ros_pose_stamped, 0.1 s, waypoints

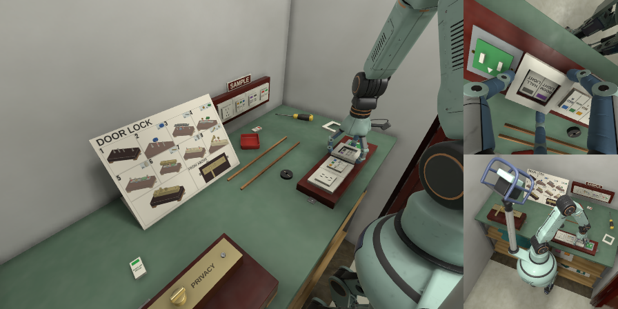R 267 -230 61, -1 0 -100, -9 100 0, 94, tips 0 -54 147, 49 27 147, -48 26 147. Base. Camera 27 482 547, 65 -47 -60, -63 -78 -6
pose: {position: {x: 0.2674, y: -0.2305, z: 0.0612}, orientation: {x: 0.047, y: -0.999, z: 0.000, w: 0.003}}
gripper: {position: 0.0939}
thumb: {thumb_x: 0.0000, thumb_y: -0.0544, thumb_z: 0.1470}
index: {index_x: 0.0489, index_y: 0.0269, index_z: 0.1467}
middle: {middle_x: -0.0479, middle_y: 0.0263, middle_z: 0.1465}
base: {forward: 0.0000, left: 0.0000, turn_left: 0.000}

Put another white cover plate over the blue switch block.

pose: {position: {x: 0.2667, y: -0.2298, z: 0.0582}, orientation: {x: 0.044, y: -0.999, z: 0.000, w: 0.004}}
gripper: {position: 0.0792}
thumb: {thumb_x: 0.0000, thumb_y: -0.0492, thumb_z: 0.1469}
index: {index_x: 0.0349, index_y: 0.0219, index_z: 0.1458}
middle: {middle_x: -0.0332, middle_y: 0.0217, middle_z: 0.1455}
base: {forward: -0.0003, left: -0.0003, turn_left: 0.000}
